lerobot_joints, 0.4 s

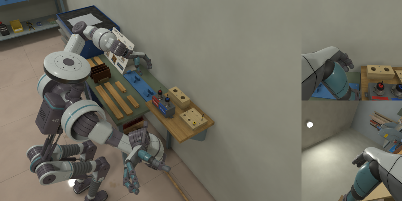R joints 77 33 61 139 -54 -59 67, 109 -775 451, 2 -99 16, -97 2 23, 119, tips 21 -14 152, 30 130 154, 6 130 154. L joints 149 38 -85 126 73 -81 115, 642 -46 259, 12 -44 -89, -97 -25 -1, 70, tips 21 -13 153, 33 -103 154, 9 -103 154. Torso joints 277. Camera -142 -1095 1217, 45 57 -69, 78 -63 -1
{"right_j1.pos": 76.9, "right_j2.pos": 32.6, "right_j3.pos": 61.2, "right_j4.pos": 139.1, "right_j5.pos": -53.9, "right_j6.pos": -58.9, "right_j7.pos": 67.3, "right_grip.pos": 100, "right_thumb_x.pos": 21.4, "right_thumb_y.pos": -13.7, "right_thumb_z.pos": 151.9, "right_index_x.pos": 29.9, "right_index_y.pos": 129.7, "right_index_z.pos": 153.5, "right_middle_x.pos": 5.8, "right_middle_y.pos": 130.4, "right_middle_z.pos": 154.5, "left_j1.pos": 149.4, "left_j2.pos": 38.1, "left_j3.pos": -85.4, "left_j4.pos": 126.2, "left_j5.pos": 72.6, "left_j6.pos": -81.5, "left_j7.pos": 115.1, "left_grip.pos": 59, "left_thumb_x.pos": 21.4, "left_thumb_y.pos": -12.7, "left_thumb_z.pos": 152.9, "left_index_x.pos": 33.3, "left_index_y.pos": -102.8, "left_index_z.pos": 154.2, "left_middle_x.pos": 9.0, "left_middle_y.pos": -103.3, "left_middle_z.pos": 154.1, "t1.pos": 276.7}

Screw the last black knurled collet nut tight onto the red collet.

{"right_j1.pos": 77.0, "right_j2.pos": 32.7, "right_j3.pos": 61.1, "right_j4.pos": 139.2, "right_j5.pos": -54.0, "right_j6.pos": -59.1, "right_j7.pos": 67.2, "right_grip.pos": 100, "right_thumb_x.pos": 21.2, "right_thumb_y.pos": -13.5, "right_thumb_z.pos": 151.9, "right_index_x.pos": 30.0, "right_index_y.pos": 129.5, "right_index_z.pos": 153.6, "right_middle_x.pos": 5.7, "right_middle_y.pos": 130.2, "right_middle_z.pos": 154.5, "left_j1.pos": 148.6, "left_j2.pos": 41.5, "left_j3.pos": -85.1, "left_j4.pos": 128.6, "left_j5.pos": 71.9, "left_j6.pos": -80.0, "left_j7.pos": 117.7, "left_grip.pos": 59, "left_thumb_x.pos": 21.9, "left_thumb_y.pos": -13.1, "left_thumb_z.pos": 152.9, "left_index_x.pos": 33.3, "left_index_y.pos": -103.0, "left_index_z.pos": 154.2, "left_middle_x.pos": 8.9, "left_middle_y.pos": -103.4, "left_middle_z.pos": 154.0, "t1.pos": 276.5}
